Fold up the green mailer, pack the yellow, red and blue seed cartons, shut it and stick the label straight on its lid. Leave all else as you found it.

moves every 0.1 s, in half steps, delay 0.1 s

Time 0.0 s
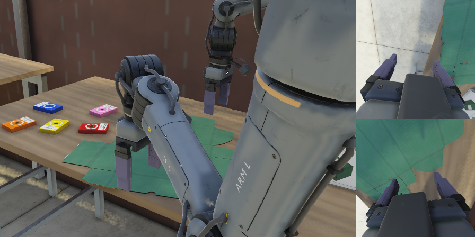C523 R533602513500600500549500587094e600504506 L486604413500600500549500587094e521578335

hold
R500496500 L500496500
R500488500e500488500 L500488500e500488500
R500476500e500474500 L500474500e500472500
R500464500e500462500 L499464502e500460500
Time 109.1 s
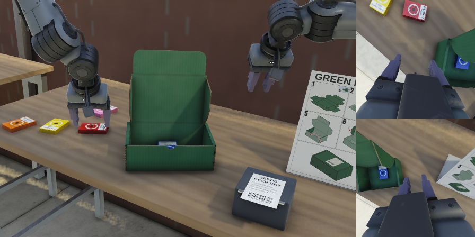C523 R555573480494586550599500512032e644520425 L443605481496590543600501507074e403481463

L419516573475516504500
L420522570475516504500
L421528568473516503500
L423532568473516503500
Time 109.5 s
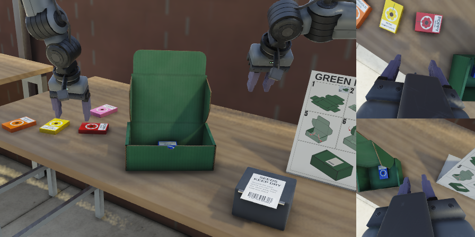C523 R555573480494586550599500512032e644520425 L425609498497596527600504494074e403469473

L424532566474516501500
L424534565475516500500
L427532563477516500500
L433530559478514501500
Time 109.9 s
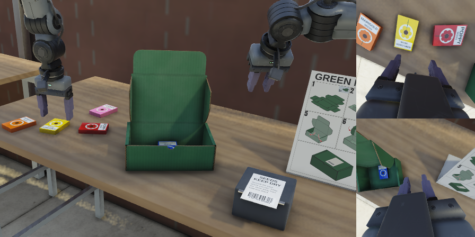C523 R555573480494586550599500512032e644520425 L408616513499600508598502481074e405476475

L454520541485510499500
L482508515494504500500
hold
hold
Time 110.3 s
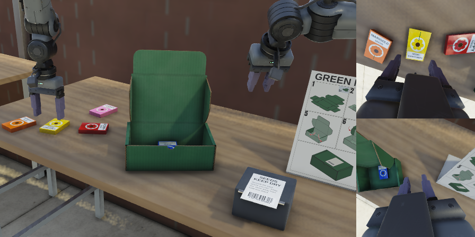C523 R555573480494586550599500512032e644520425 L400619520500600500597500476074e411488478

L501524503
L502548505500498500500
L506550502
L502536501
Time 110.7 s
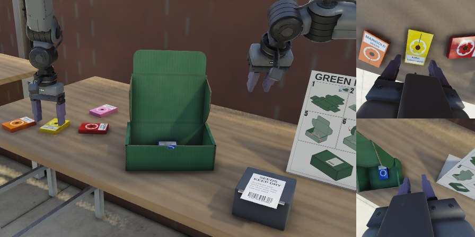C523 R555573480494586550599500512032e644520425 L401626520501600499597499476074e415494479

L497524501
L499518502
L500510500
hold
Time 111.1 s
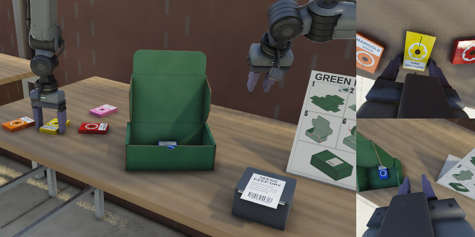C523 R555573480494586550599500512032e644520425 L401631520500600499597500477074e420501480

hold
L500500500500500500482
hold
hold
hold
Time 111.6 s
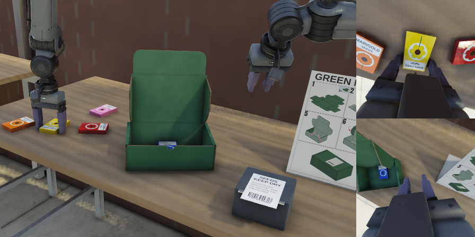C523 R555573480494586550599500512032e644520425 L401631520500600500597500476074e421501480

hold
hold
L500500500500500500497
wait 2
L506458494500498500500e458446492
L519420483500494500500
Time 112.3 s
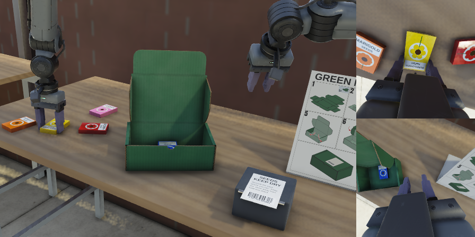C523 R555573480494586550599500512032e644521425 L402631520500600500597499477057e417497480

L535418468499492502500
L564442450500490500500
L583460440501488498500
L581468439500486500500
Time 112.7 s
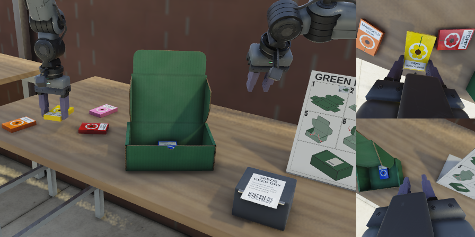C523 R555573480494586550599500512032e644521425 L412615512500600500599500483057e406478476

L578472441500488500500
L579474439501488498500
L577476432499488497500
L574480428498488499500
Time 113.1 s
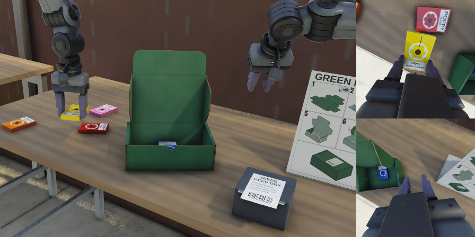C523 R555573480494586550599500512032e644521425 L427609500499600500600501492057e405472476

L567486424500488500500
L562490420500488500500
L560490415500488500500
L563492418501488498500
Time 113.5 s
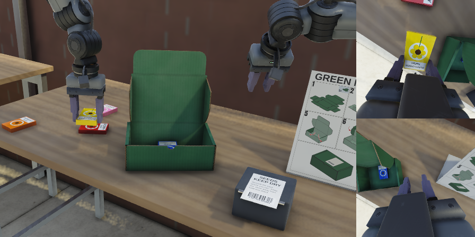C523 R555573480494586550599500512032e644521425 L442606484499600500600501501057e404470475

L571494425499488497500
L581494439498490499500
L592496467
L601498489
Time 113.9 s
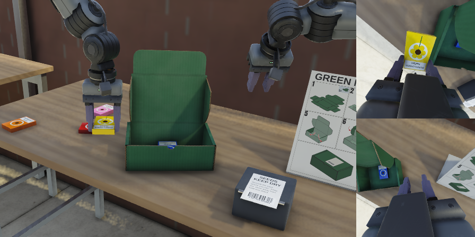C523 R555573480494586550599500512032e644521425 L458604467500600499599500510057e404477472

L604500507e532582492
L603502515e543588498
L603502521e555594500
L601502525e565594502
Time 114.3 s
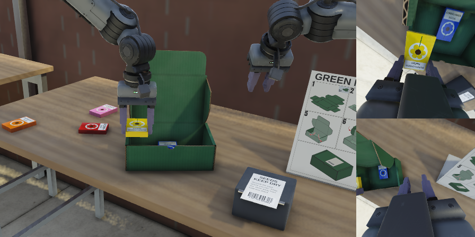C523 R555573480494586550599500512032e644520425 L480604468500600499599500510057e411495469

L600502529
L599504533
L599504533
L592502528
